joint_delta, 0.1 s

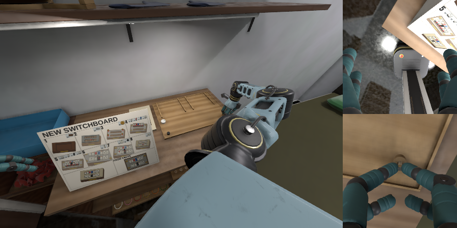R joints 102 112 -127 53 -78 67 -129, 109 -759 42, 0 -1 -100, -36 -93 0, 3, tips 19 -9 131, 19 10 130, -19 14 109, -19 -13 109. L joints 117 30 -115 84 -65 83 -42, 522 142 271, 0 0 -100, 0 -100 0, 112, tips 19 66 131, 19 -66 131, -19 -66 131, -19 66 131. Torso joints 704. Base. Head -54 46. Camera 99 -68 625, 40 -57 -72, -81 -58 0

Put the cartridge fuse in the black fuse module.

R498500503501499501500497t499502498i500495499m500500500r500500500 B500500500 E501500
